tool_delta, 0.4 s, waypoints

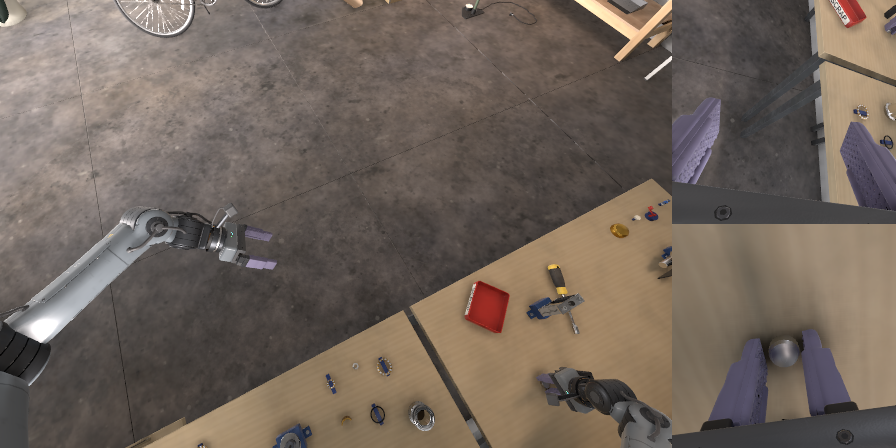R 640 956 -112, 0 100 0, -38 0 92, 30. L -183 711 236, 80 59 0, 28 -38 -88, 94. Base. Camera 971, 0 92 40, 100 0 0

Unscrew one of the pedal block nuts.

R499502484500500510491 L500499501 B500500501
